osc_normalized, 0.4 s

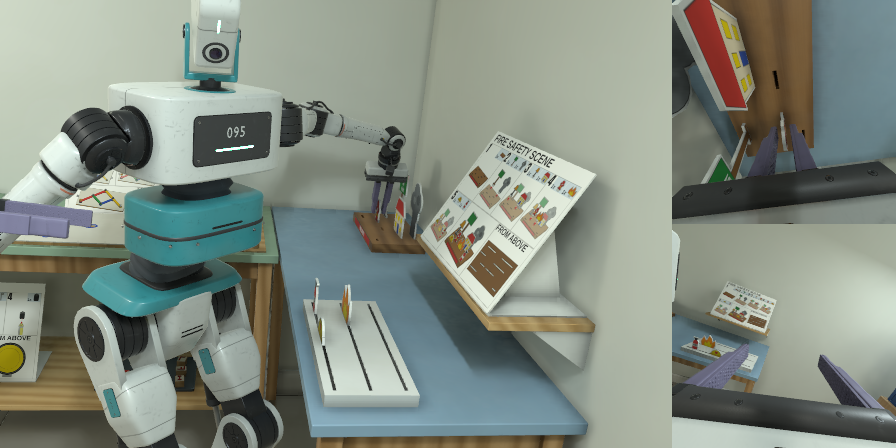R 276 -421 344, 70 71 -7, 71 -68 21, 128. L -53 846 70, -22 21 -95, -69 -73 0, 23. Base. Camera 1070 -884 639, -57 77 -29, 78 62 9

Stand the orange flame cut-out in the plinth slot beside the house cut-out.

[0.000, 0.000, 0.000, 0.000, 0.000, 0.000, -1.00, 0.023, -0.022, 0.215, 0.000, 0.000, 0.000, 0.65, 0.000, 0.000, 0.000]
